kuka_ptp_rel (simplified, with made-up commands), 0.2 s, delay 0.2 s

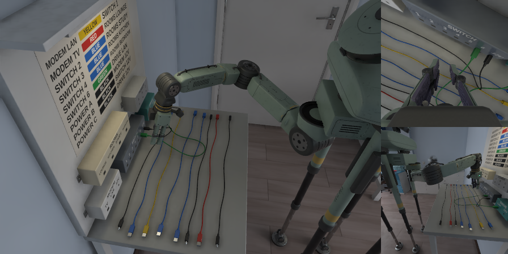R joints 53 100 -79 97 96 -86 20, 796 -5 127, 24 11 -96, 43 -90 0, 24. Torso joints 607. Base. Camera 530 758 894, 12 -74 -67, -99 -16 0

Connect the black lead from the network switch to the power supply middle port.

PTP_REL {A1 -4.96, A2 -0.63, A3 0.18, A4 -2.14, A5 0.49, A6 -0.32, A7 -5.36}
